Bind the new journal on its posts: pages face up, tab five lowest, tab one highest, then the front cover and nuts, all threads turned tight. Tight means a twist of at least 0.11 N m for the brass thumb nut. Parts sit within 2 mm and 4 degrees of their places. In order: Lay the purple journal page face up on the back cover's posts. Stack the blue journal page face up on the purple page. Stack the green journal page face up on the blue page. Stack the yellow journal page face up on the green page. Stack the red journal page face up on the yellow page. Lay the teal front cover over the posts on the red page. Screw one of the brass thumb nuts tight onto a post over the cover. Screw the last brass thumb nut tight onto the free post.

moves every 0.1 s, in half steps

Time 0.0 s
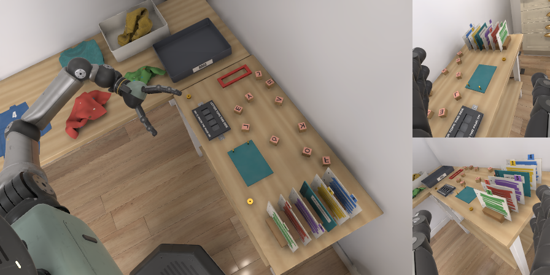C562 R514713243520522596591531474126t500425645i523574647m500574647r477574647e434725154 L438699377582526449443539428126t500576645i523426647m500426647r477426647e324691362

R500500497 L500498497
B505500502
R499498499 B516501507
B531501513
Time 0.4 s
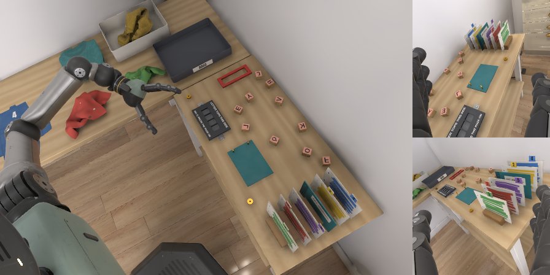C562 R515713245519521596592531475126t500425645i523574647m500574647r477574647e437725157 L438698378583526450443539428126t500576645i523426647m500426647r477426647e325691363

L505504506 B544502517
B550502520
B549503519
B541502516
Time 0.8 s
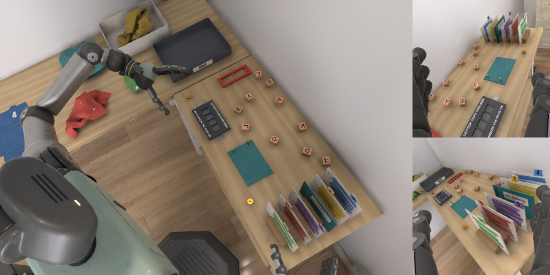C562 R533713270513522597593531481126t500425645i523574647m500574647r477574647e457725173 L447699399585527455448538424126t500576645i523426647m500426647r477426647e333691373

R492496491 B528501512
B513501506
hold
hold
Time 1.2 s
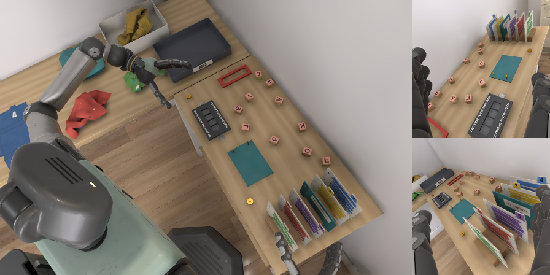C562 R535713275511522597593531482126t500425645i523574647m500574647r477574647e463725180 L448699403586526456449539423126t500576645i523426647m500426647r477426647e335691377

hold
hold
hold
hold
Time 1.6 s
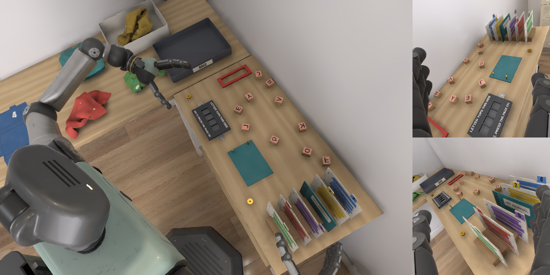C562 R535713275511522597593531482126t500425645i523574647m500574647r477574647e463725180 L448699402586526456449539423126t500576645i523426647m500426647r477426647e335691377

hold
hold
hold
R503498500501498494500t500501500i500499500m500499500r500499500 L502500496506502498500t500499500i500501500m500501500r500501500
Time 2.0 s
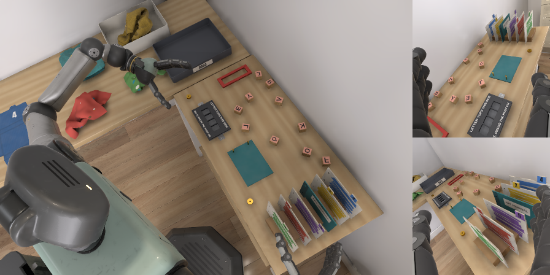C562 R535713275511522597594530482126t500425645i523574647m500574647r477574647e463725180 L448699402586526456449539423126t500576645i523426647m500426647r477426647e335691377

R506498508499496486500t500504500i500496500m500496500r500496500 L508500494513502497500t500495500i500505500m500505500r500505500
R511496514496494475500t500508500i500492500m500492500r500492500 L514500489523506494500t500493502i500504501m500504501r500504501
R515492519494492464500t500510500i500490500m500490500r500490500 L518504484534508491500t500499500i500501500m500501500r500501500
R521492527493490449500t500510500i500490500m500490500r500490500 L524504479547512486500t500499500i500501500m500501500r500501500
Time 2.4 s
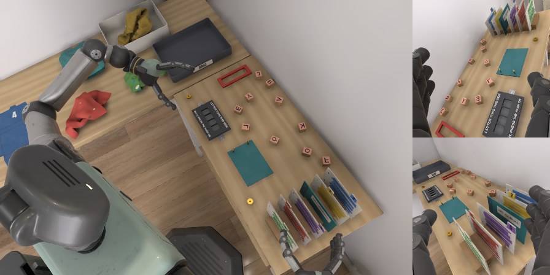C562 R538712279511522597599508487113t500434646i523564647m500564647r477564647e468726181 L451700400586531458448557436124t500571646i523430647m500430647r477430647e335690378

R525492531493486439500t500508499i500490499m500490499r500490499 L530506476556516484500t500490503i500506502m500506502r500506502
R526492533492484435500t500507499i500490499m500490499r500490499 L533506477559518484500t500500499i500500499m500500499r500500499
R525492531491484433500t500506500i500489500m500489500r500489500 L533508474562518484500t500498500i500501500m500501500r500501500
R521494529488484433500t500507500i500489500m500489500r500489500 L532508472562520484500t500494502i500503501m500503501r500503501
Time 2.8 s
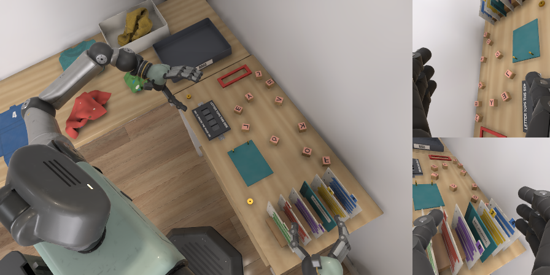C562 R543711286511522597594465498094t500441645i523553646m500553646r477553646e478727182 L458702396584537461450582471119t500568646i523432647m500432647r477432647e335688379

R519494531487484432500t500507500i500489500m500489500r500489500 L532508472563522486500t500503499i500499500m500499500r500499500
R520496528488484433500t500509500i500489500m500489500r500489500 L533508474561522487500i500498499m500498499r500498499
R518498526488482433500t500509500i500488500m500488500r500488500 L533508474561524487500
R514500524485480433500t500510500i500488500m500488500r500488500 L533508474560526488500
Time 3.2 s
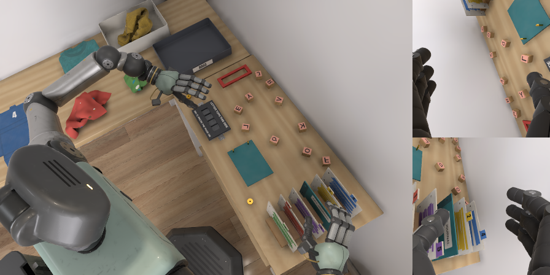C562 R547710293511526596563424513073t500449645i523540647m500540647r477540647e489726183 L465704390582546467459589521121t500570646i523431647m500431647r477431647e338685383

R513500523483480437500t500510500i500488500m500488500r500488500 L533508474560528488500
R511502520483480437500t500510500i500488500m500488500r500488500e547486504 L535508473560530488500
R511502517482478438500t500509500i500488500m500488500r500488500e547486504 L533506474557530491500
R508504517480476439500t500510500i500488500m500488500r500488500 L532506472558530493500
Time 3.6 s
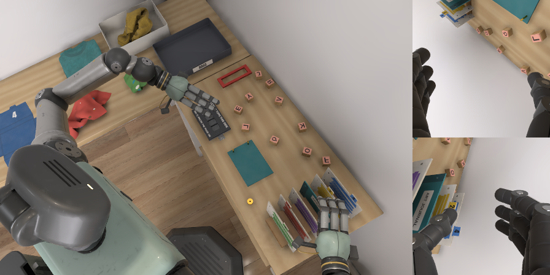C562 R550711298510534593511406533046t500461645i523524647m500524647r477524647e499723183 L474707384579554472478568569123t500571645i523431647m500431647r477431647e346687387

R505506516478476441500t500511500i500495500m500495500r500495500 L533508474559532491500
R506506513477474442500t500512500i500495500m500495500r500495500 L533508474558534493500
R504506512475472446500t500513500i500496500m500496500r500496500 L532508472556534494500
R504508512472470445500t500513499 L533508474558536495500
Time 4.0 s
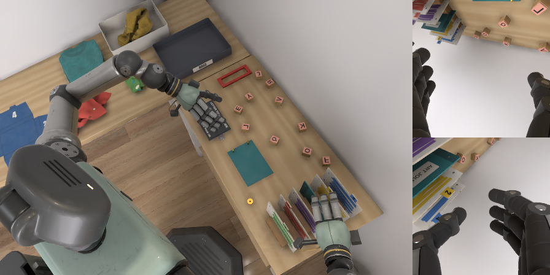C562 R551714302509547588464419546026t500473646i523517647m500517647r477517647e511715182 L481709379576561478502532595123t500571645i523431647m500431647r477431647e356689391

R501510512472468448500t500504499 L533508474556538497500
R499510508469466451500t500510496i500494498m500494498r500494498 L533508474554540498500
R496510508468464454500t500503500i500499500m500499500r500499500 L533508474552538498500
R496510508467460455500t500504500i500501500m500501500r500501500 L533508474554540498500e559490517
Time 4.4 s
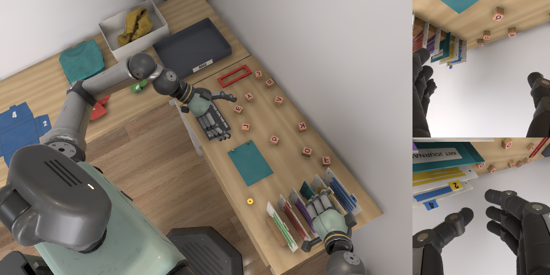C562 R551717304507563577426452546015t500481644i523514646m500514646r477514646e527702183 L489712374571568483531491595123t500571645i523431647m500431647r477431647e369691394

R495512507466458460500t500499501i500501501m500501501r500501501 L530508474553540499500e553476519
R495510504468464469500t500507498i500497499m500497499r500497499e570402524 L527506479543536499500e545470518
R496508501473470475500t500500501i500501500m500501500r500501500e556424529 L520506484534530501500e540472515
R494508499475470479500t500501501 L518504484531526501500e540482509
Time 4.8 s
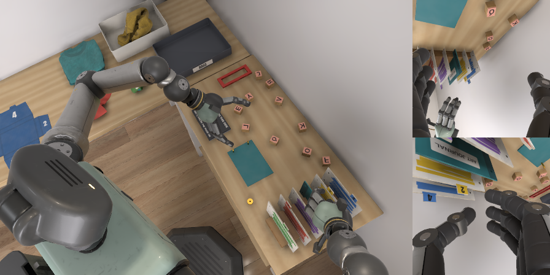C562 R551720304504578562407480531013t500483644i523514646m500514646r477514646e542682188 L495714370567573488554463576123t500571645i523431647m500431647r477431647e379685398

R493510501476472483500 L516504485528524500500e536484507
R492508503477474487500 L516504485527524502500e535476508
R491508502479474489500e532492556 L516504488525524503500e533478507
R491506502477474487500e533456542 L516502488524524501500e535474506
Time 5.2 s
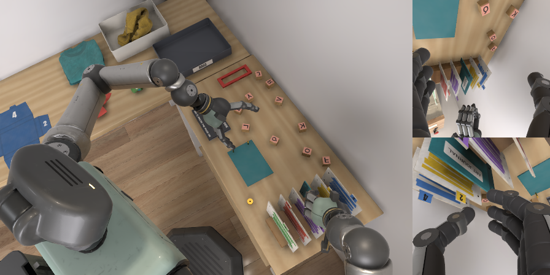C562 R550723305502586551402493516015t500483645i523516646m500516646r477516646e548682200 L499715367565576491565452558123t500571645i523431647m500431647r477431647e387680400

R493506501479474489500e532440541 L513502487524522501500e531472506
R493506501478474492500 L513502487522522503500e534478504
R493508501478474492500e525442544 L513504487521522504500e534488501
R492508503478474492500e523438545 L514504489521522501500e528484500
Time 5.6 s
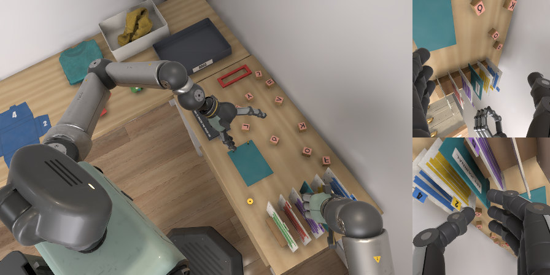C562 R549725304500594534400502494015t500483645i523516646m500516646r477516646e554669208 L502716364561579494575444534123t500571645i523431647m500431647r477431647e394676401

R491510502477472493500e521436555 L514502489521520501500e528470503
R490512500472468497500e521432565 L511502489520520502500
R490512500469468496500 L510502490518518504500
R492512499471468495500 L507502492514514502500
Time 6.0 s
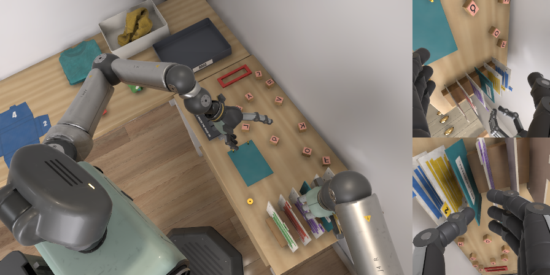C562 R547728304497599516404502473015t500483645i523516646m500516646r477516646e558655221 L505717362559580496580442516123t500571645i523430647m500431647r477431647e400671401

R492512499473468498500 L505500493510510500500
R492506499479476499500 L502500496506506501500
R494504499486486498500 L500500497503504500500
R496502498493494501500e497478525
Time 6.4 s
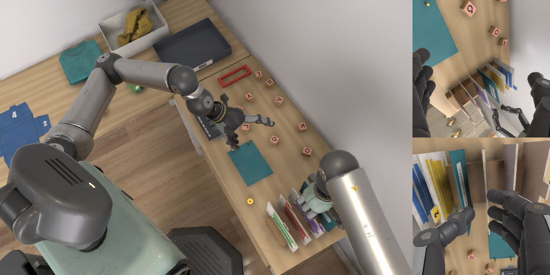C562 R546731304497600499411497455015t500483645i523516646m500516646r477516646e559646233 L506717362559581497581441509123t500571645i523430647m500431647r477431647e402670400

R496500498
R497498500500498500500
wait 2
L497498500
hold
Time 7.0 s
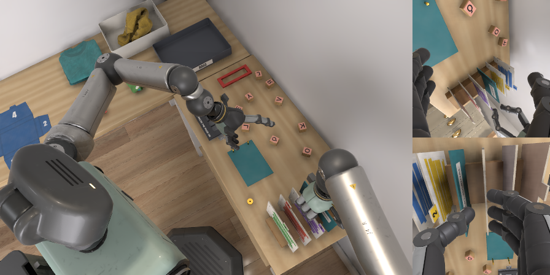C562 R546731304496600499411496454015t500483645i523516646m500516646r477516646e559645234 L506717362559581497581441509123t500571645i523430647m500431647r477431647e402671400

R496496498 L496496498
L496496498
hold
hold
R496504498e500492503 L497498500
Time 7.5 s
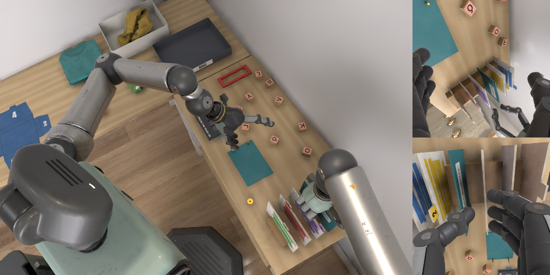C562 R546730304496600499411496454015t500483645i523516646m500516646r477516646e559645234 L506717362559581497581441509123t500571645i523430647m500431647r477431647e402671400

R495512497e498488507
R493524495499500498500e499492508
R492532493e499494508
R492534493e499492508
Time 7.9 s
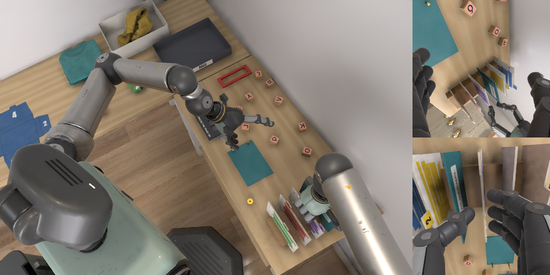C562 R545736302497600498411496455015t500483645i523516646m500516646r477516646e558642235 L506717362559581497581441509123t500571645i523430647m500431647r477431647e402671401

R493532495e499492511
R495530497e500498510
R498526497e500502510
R499518498e501502507
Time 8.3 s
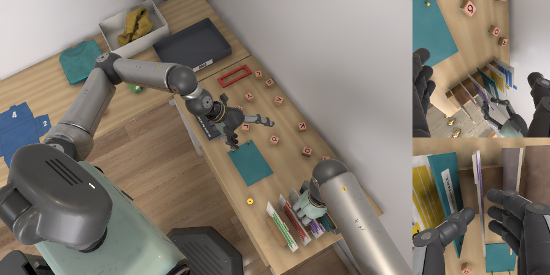C562 R544742302497600498411496455015t500483645i523516646m500516646r477516646e558642236 L506717362559581497581441509123t500571645i523430647m500431647r477431647e402670400

R498510501t500502500i500499500m500499500r500499500
R497504500t500505500i500496500m500496500r500496500
R497502500t500505500
Rt500505500i500496500m500496500r500496500
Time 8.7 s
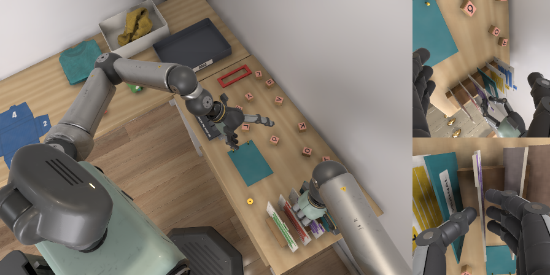C562 R544744302497600498411496455011t500485645i523514646m500514646r477514646e558642237 L506717362559581497581441509123t500571645i523430647m500431647r477431647e402670400

R499498498t500505500i500496500m500496500r500496500
Rt500505500i500496500m500496500r500496500
Rt500505500i500496500m500496500r500496500
Rt500505500i500495500m500495500r500495500
